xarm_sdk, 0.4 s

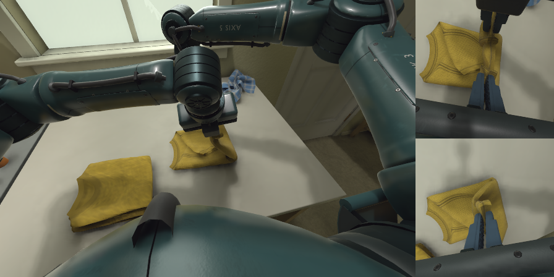R 483 -105 934, -10 -23 -97, -8 -97 24, 6. L 389 -99 937, 41 -22 -88, -13 -97 18, 5. Base. Head -14 49. Camera 105 -19 1228, 64 -16 -75, -24 -97 0
right.set_servo_cartesian([483.4, -105.1, 933.9, 166.1, 4.6, -5.7])
right.set_gripper_position(45)
left.set_servo_cartesian([388.7, -99.4, 936.6, 168.5, -25.5, -2.6])
left.set_gripper_position(37)
base.move(0.0, 0.0, 0.0)
head.move(-13.7, 48.5)

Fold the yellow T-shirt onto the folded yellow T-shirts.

right.set_servo_cartesian([490.6, -69.6, 914.0, 160.9, 3.5, -5.8])
right.set_gripper_position(27)
left.set_servo_cartesian([395.9, -62.4, 916.0, 162.1, -26.1, -1.2])
left.set_gripper_position(21)
base.move(0.0, 0.1, 0.0)
